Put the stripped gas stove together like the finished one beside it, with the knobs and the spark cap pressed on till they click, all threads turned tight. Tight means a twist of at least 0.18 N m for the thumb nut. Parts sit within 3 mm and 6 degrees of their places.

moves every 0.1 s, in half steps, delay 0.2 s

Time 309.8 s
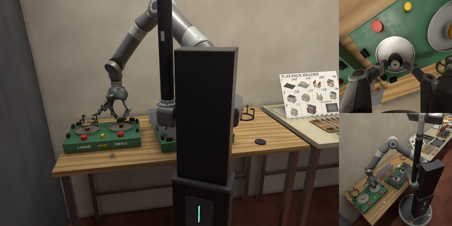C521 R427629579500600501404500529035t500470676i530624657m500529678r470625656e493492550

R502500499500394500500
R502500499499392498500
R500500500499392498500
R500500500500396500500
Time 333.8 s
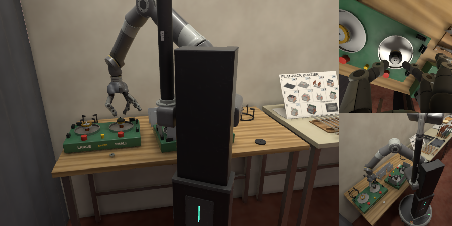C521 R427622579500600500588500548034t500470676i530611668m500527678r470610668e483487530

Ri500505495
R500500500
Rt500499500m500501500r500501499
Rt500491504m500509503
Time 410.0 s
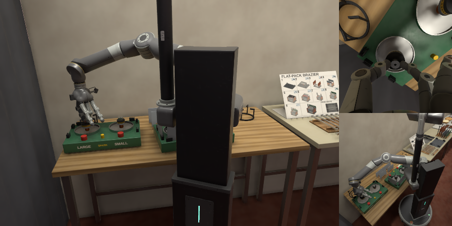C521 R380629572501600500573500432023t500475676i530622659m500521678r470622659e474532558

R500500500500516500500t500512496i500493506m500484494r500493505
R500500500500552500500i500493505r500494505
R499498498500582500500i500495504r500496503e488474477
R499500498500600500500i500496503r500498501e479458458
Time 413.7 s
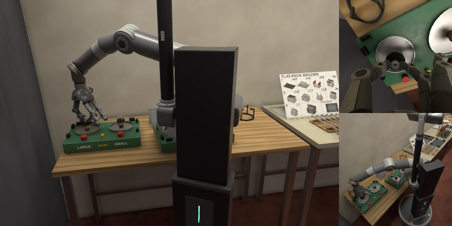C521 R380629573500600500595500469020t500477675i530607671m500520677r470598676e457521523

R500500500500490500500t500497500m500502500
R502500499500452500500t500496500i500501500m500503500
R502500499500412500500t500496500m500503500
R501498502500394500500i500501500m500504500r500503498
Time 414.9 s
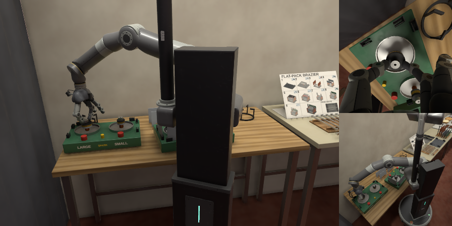C521 R380629573500600500530500595033t500471675i530615665m500527678r470616664e461520533

R500500500500396500500i500505495
R500500500500398500500i500505496r500502499
R501498497500398500500i500508493
R502500499500398500500
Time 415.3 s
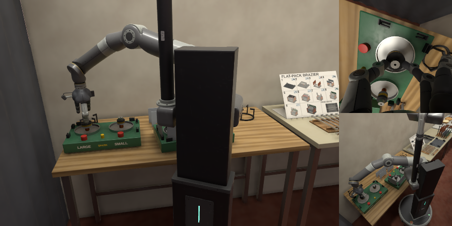C521 R380629573500600500453500588034t500470676i530618663m500527678r470623658e463520537

R500500500500398500500i500504496
R500500500500398500500
R501500497500398500500i500501499e510508524
R502500499500398500500i500504496
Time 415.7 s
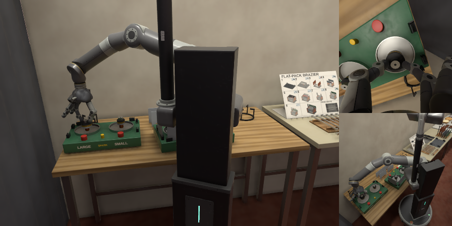C521 R380629573500600500404500529035t500470676i530624657m500528678r470625657e465521541

R501500502500400500500i500505496
R500500500500402500500
R501500497500402500500i500502498
R502500499500402500500
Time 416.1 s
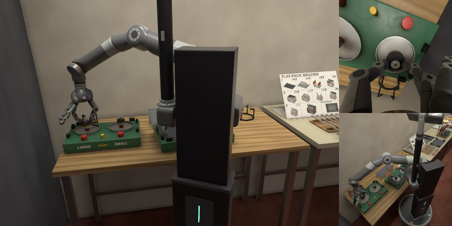C521 R380629573500600500412500453035t500470676i530623659m500528678r470625657e467522545

R500498500500402500500
R500500500500402500500
R502500499500402500500e508512518
R502500499500402500500e515524533
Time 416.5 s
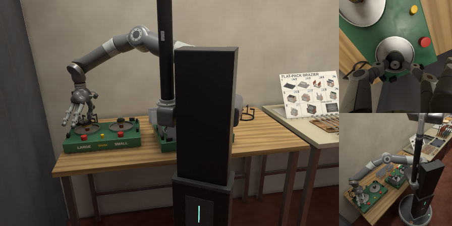C521 R380629572500600500468500405035t500470676i530625657m500528678r470625657e469524548

R501500502500402500500e520534540
R501500502500404500500e519538538
R500500500500418500500
R500500500500456500500
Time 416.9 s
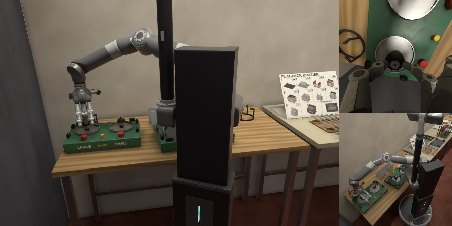C521 R380629572500600500543500410035t500470676i530625657m500528678r470625657e472529554

R499498498
hold
hold
Rt500506500m500495500
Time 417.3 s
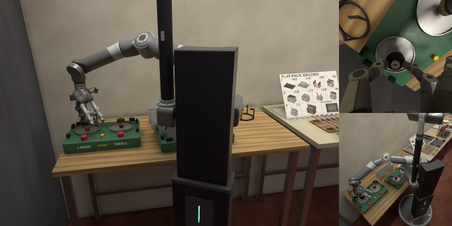C521 R380629573501600500573500432035t500470676i530625657m500528678r470625657e473532557

hold
Rt500506500m500495500
Rt500506500m500495500
Rt500500499m500495500
Rt500500499m500495500
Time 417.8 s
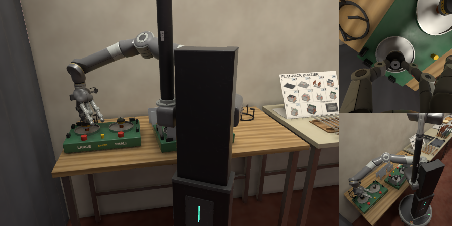C521 R380629573501600500573500432026t500475676i530625657m500524678r470625657e473531557

Rt500503499i500499501m500498499
Rt500509498i500496504m500492497r500498502
Rt500513496i500493506m500486494r500493506
Rt500513496i500493506m500483494r500492506
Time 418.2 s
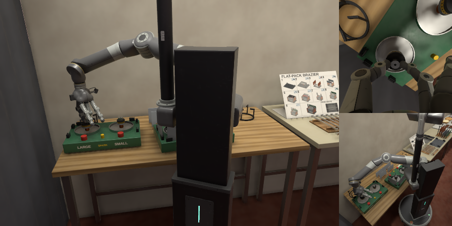C521 R380629572501600500573500432023t500475676i530625657m500521678r470625657e473531557

R501498497500516500500i500492506r500492507
R501500497500556500500i500492506m500483494r500492506e494480483
R501500497500590500500i500492506r500492506e481464464
R501498497500600500500i500492505m500484494r500492505e479462457
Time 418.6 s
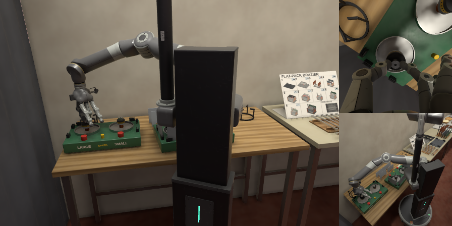C521 R380629573500600500569500428019t500478676i530617663m500520678r470617664e473531557

R500498500500600500500i500492505r500492505
R500498500500600500500i500493505r500493504
R500498500500598500500i500492505r500492504
R500500500500598500500i500495503
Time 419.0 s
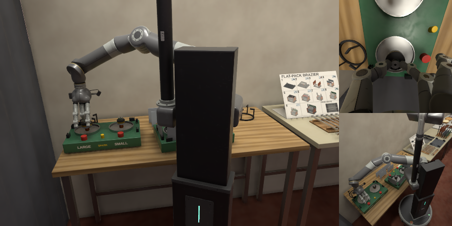C521 R380629572500600500505500400019t500478676i530607670m500520678r470607670e469525549

R500500500500600500500i500501499r500494503
R500500500500598500500i500501499r500494503
R500500500500598500500
R500500500500600500500i500497501
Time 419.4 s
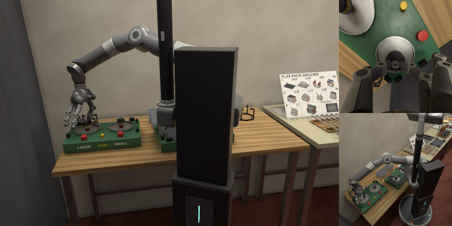C521 R380629573500600500428500431019t500478676i530603673m500520678r470599674e468523546

R500500500500600500500
R500500500500600500500i500496502
R500500500500600500500i500496502
R500500500500602500500
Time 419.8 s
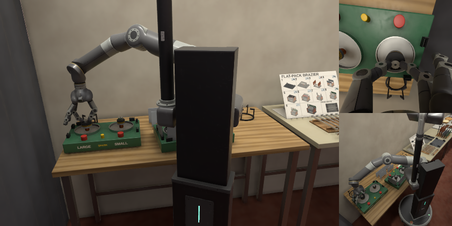C521 R380629573500600500400500500019t500478676i530600674m500520678r470595676e466522543

R500500500500602500500
R500500500500604500500i500498501
R500500500500604500500
R500500500500602500500
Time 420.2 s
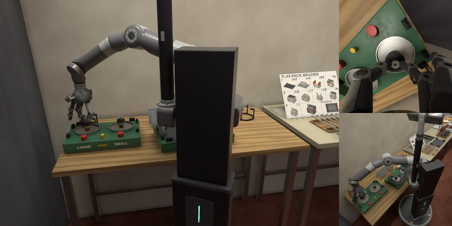C521 R380629573500600500423500563019t500478676i530597676m500520678r470595676e465521540

R502500499500602500500
R502500499500604500500
R500500500500604500500
R502500499502604499500
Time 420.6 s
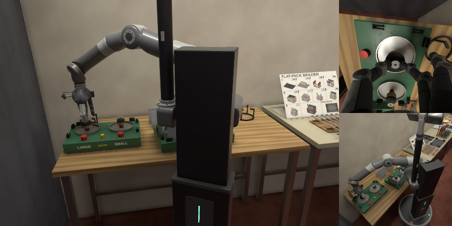C521 R380629573500600500491500600019t500478676i530596676m500520678r470595676e463520536

R502500499502604499500
R502500499500602500500
R502500499500604500500
R502500499502604499500
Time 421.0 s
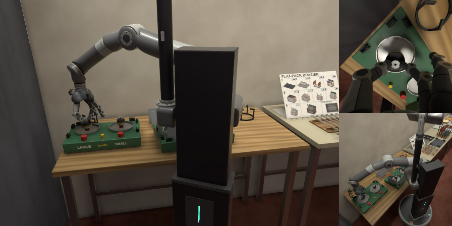C521 R380629573500600500565500576019t500478676i530596676m500520678r470595676e461520531

R502500499502604499500
R502502499500606500500
R502502499500584500500
R502500499500540500500
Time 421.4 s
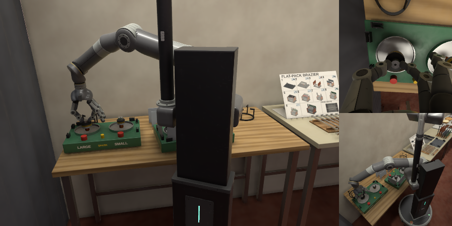C521 R380629573500600500600500496019t500478676i530596676m500520678r470595676e458521525

hold
hold
Rt500509497m500488495
R502500499499498498500t500503499m500496499
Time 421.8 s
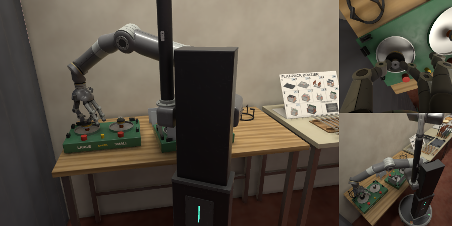C521 R380629573500600500595501468019t500478676i530596676m500520678r470595676e457521524

R502500499499496498500t500499500m500501500
R502500499500490500500t500498500m500502500
R500500500500452500500t500497500m500503500
R500500500500412500500t500496500m500504500
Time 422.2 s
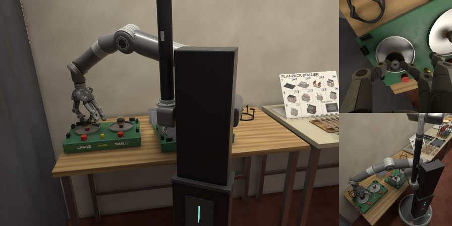C521 R380629573500600500596500471021t500476676i530596676m500521678r470595676e457521524

R500500500500396500500t500494500i500514492m500507500r500514492
R500500500500392500500t500494500i500520488m500507500r500517491
R500500500500392500500t500494500i500522486m500506500r500517490
R501500502500396500500t500498500i500516489m500503500r500516489
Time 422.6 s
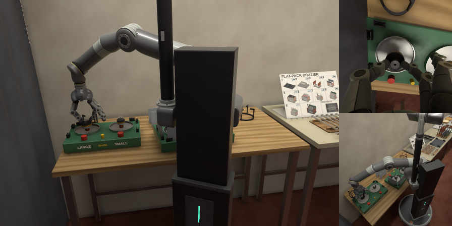C521 R380629573500600500594500535031t500472676i530602673m500526678r470601673e459520527

R501500502498398501500i500510492r500512490
R500498500498398501500t500501500i500506495m500499500r500510492
R500498500500398500500r500506495
R499498498501398502500t500501500i500502498
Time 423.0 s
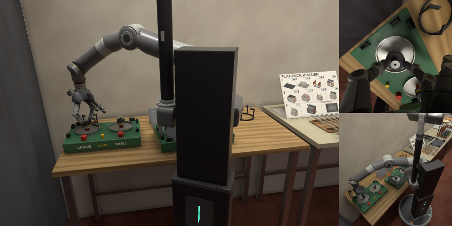C521 R380629573500600500540500592038t500468676i530622660m500530678r470620661e461520532

R500500500498398501500t500501500
R500500500500396500500
R500500500500396500500i500501499
R499498498500398500500
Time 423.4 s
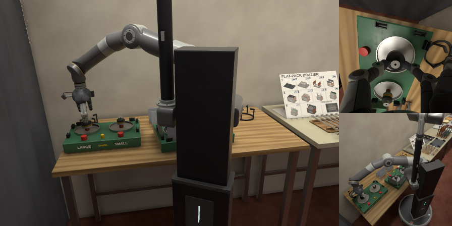C521 R380629573500600500463500593036t500469676i530624658m500529678r470625657e463520537

R502500499500398500500
R502500499500398500500
R500500500500400500500e511510526
R500500500500400500500
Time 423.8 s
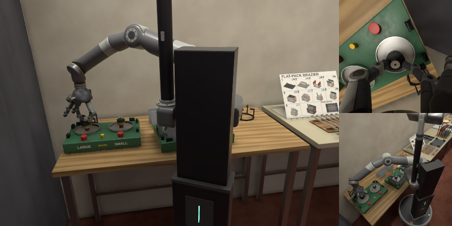C521 R380629573500600500408500538036t500469676i530624657m500529678r470625657e465521541

R500500500500402500500
R502500499500402500500
R501500497500402500500
R502500499500402500500
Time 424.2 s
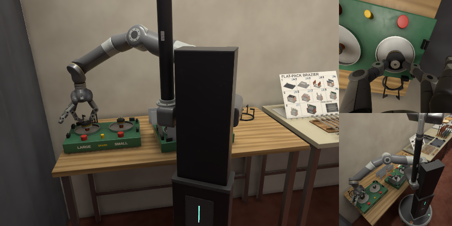C521 R380629573500600500407500463036t500470676i530624657m500529678r470625657e467522545

R500500500500402500500
R500500500500402500500
R502500499500402500500
R502500499500402500500
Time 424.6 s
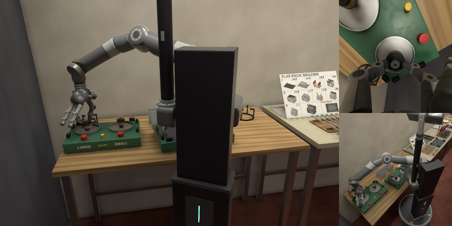C521 R380629572500600500467500406036t500470676i530624657m500529678r470625657e469524549

R502500499500402500500e510518524
R500500500500402500500e520534540
R501500502500404500500e521542543
R501498502500416500500e514532529
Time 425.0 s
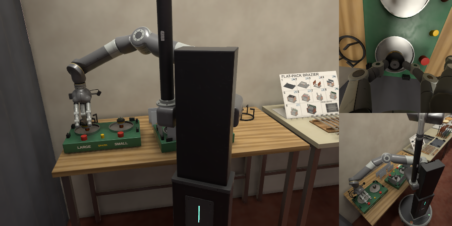C521 R380629572500600500532500405036t500470676i530624657m500529678r470625657e471526551

R500498500500452500500m500499500
hold
hold
hold
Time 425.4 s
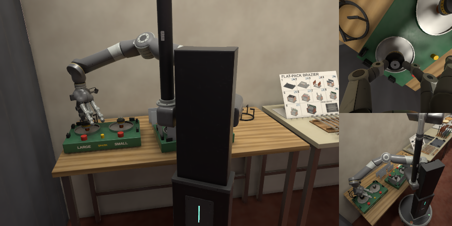C521 R380629572500600500573500432036t500470676i530624657m500528678r470625657e474532558

Rt500505500m500496500
R500498500
Rt500505500m500496500
Rt500505500m500496500
Rt500505500m500496500
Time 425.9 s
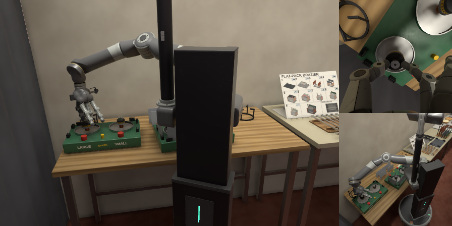C521 R380629573500600500573500431029t500473676i530624657m500525678r470625657e474532558

Rt500500499m500496500
Rt500502500m500499500
Rt500511496i500496503m500485495r500498502
Rt500520492i500493506m500473488r500494505
Rt500526489i500493506m500465483r500492507
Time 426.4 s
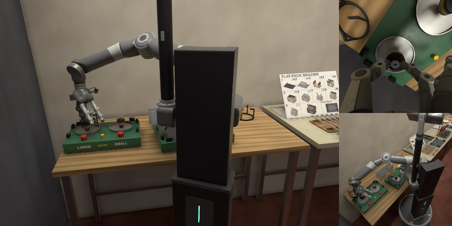C521 R380629573500600500573500431024t500475676i530624657m500522678r470625657e474532558

Ri500492506m500466483r500492507
R501500497i500492506m500466483r500492506
R501502497500512500500i500492506r500492506
R501502497500550500500i500492505r500493505e494486487
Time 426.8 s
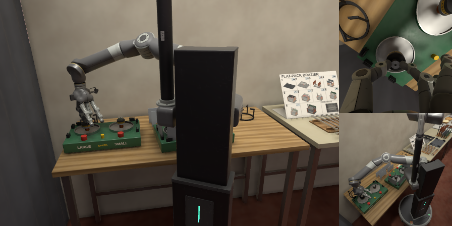C521 R380629573500600500573500431019t500478675i530616664m500520677r470617664e474532558

R501502497500584500500i500492505r500493505e483468470
R501502497500598500500i500492505r500496503e479466465
R499502498500600500500i500492505
R499502498500600500500i500492504r500500499
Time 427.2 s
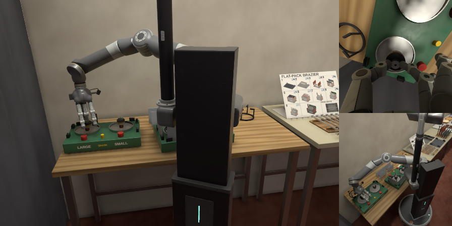C521 R380629573500600500536500407019t500478675i530606671m500520677r470608670e472529554

R499502498500598500500
R499502498499598498500
R500502500499598498500i500497501
R498502501500598500500
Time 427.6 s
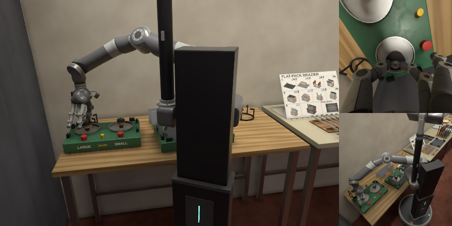C521 R380629573500600500453500412019t500478675i530597675m500520677r470603674e469525550

R500502500500598500500
R500502500500598500500
R498502501500600500500
R500502500500600500500
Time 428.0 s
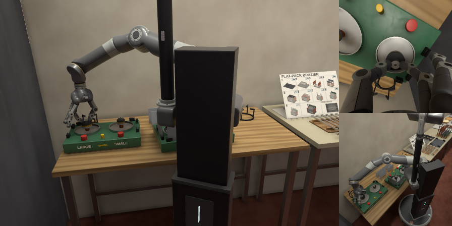C521 R380629572500600500409500459019t500478675i530595676m500520677r470602674e468524548

R500502500500598500500
R501502502500598500500
R501502502500600500500
R501502502500600500500
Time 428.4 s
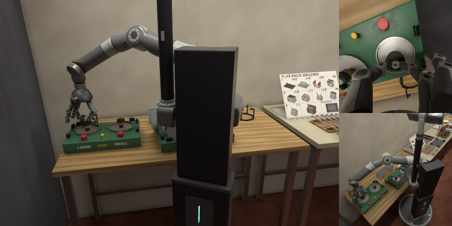C521 R380629572500600500406500533019t500478675i530595676m500520677r470602674e467523545

R501502502500602500500
R501502502500604500500
R503502501501604502500
R503502501502604499500
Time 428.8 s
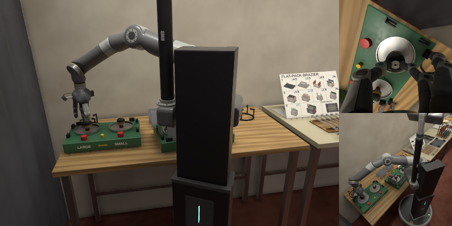C521 R380629573500600499456501590019t500478675i530595676m500520677r470602674e465522541

R503502501500604500500
R502502499500604500500
R502502499502604499500
R502502499502604499500
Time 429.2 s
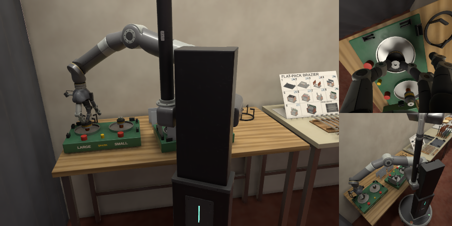C521 R380629573499600500533501594019t500478675i530595676m500520677r470602674e463520537

R501502502502604499500
R501502502500604500500
R503502501500604500500
R503502501500584500500
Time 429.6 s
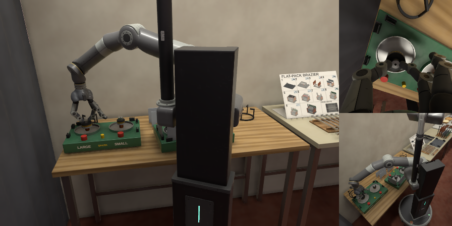C521 R380629572500600500591500543017t500479675i530595676m500520677r470602674e461520532

R503502501499544498500
hold
hold
hold
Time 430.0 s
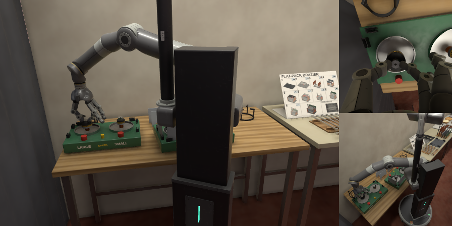C521 R380629573500600500600500496018t500479675i530595676m500520677r470602674e460520529

Rt500513495m500480492r500503498
Rt500501500m500498500r500501500
Rt500499500m500501500
R502500499t500498500m500502500
R502490499t500497500m500503500
R503478501t500493500i500507497m500507500r500505497
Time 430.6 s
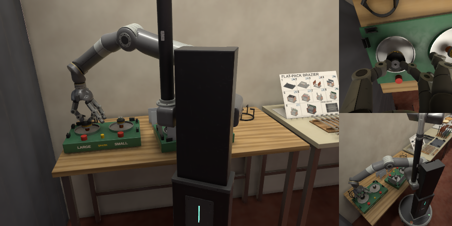C521 R380629573500600500600500496021t500477676i530595676m500521678r470602674e459520529

R505458502t500483500i500516491m500516500r500513491
R516448503500496500500t500477500i500517490m500522500r500515489
R549452513500492500500t500473500i500516490m500527500r500510493
R582464525500488500500t500472500i500514490m500528500r500511491
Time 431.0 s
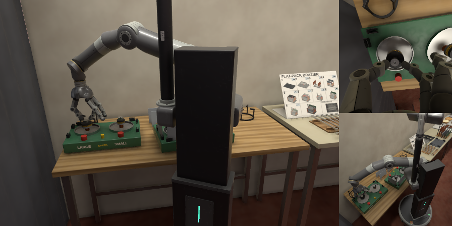C521 R381625573500600500600500495035t500470676i530601673m500528678r470607671e461517529

R599476530500488500500t500471500i500511492m500529500r500508493
R601484529500488500500t500471500i500508493m500528500r500506495
R601488529499488498500t500478500m500523500
R600488531499490498500t500486500
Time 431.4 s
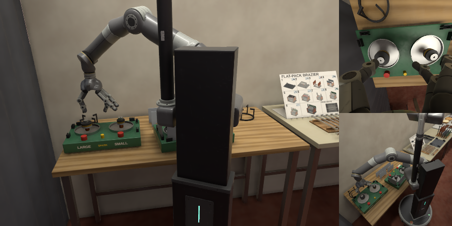C521 R396616577499600500600501503099t500439676i530620661m500561678r470619662e470501529

R601492531499490498500t500489499r500504497
R601494529499488498500
R601494529499488498500t500496500i500501500
R601494531499490498500t500499500
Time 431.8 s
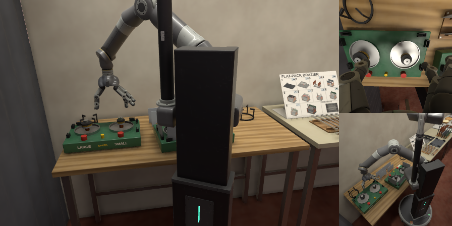C521 R418614584499600500599501512143t500417676i530624657m500584678r470623658e482489532

R601496531499490498500
R600496531499488498500t500501500
R599496530499488498500
R601498529500490500500
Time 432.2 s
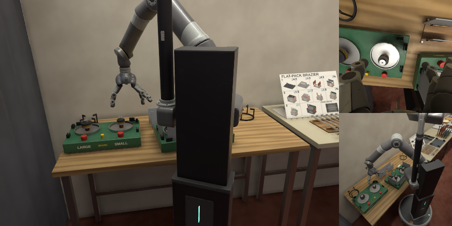C521 R441613590499600500598501520147t500414676i530625657m500584678r470625657e494481535

R601498531500490500500
R601498531499488498500
R601500531501488497500
R601502529500490500500
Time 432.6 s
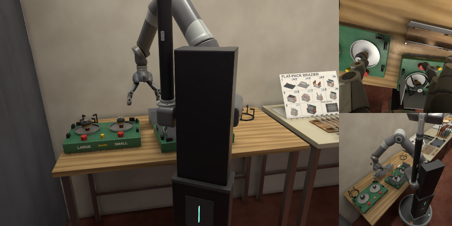C521 R463613597499600500596501529147t500414676i530625657m500584678r470625657e505476538

R601500531500490500500
R601500531499490498500
R599502530499488498500
R599502530500488500500
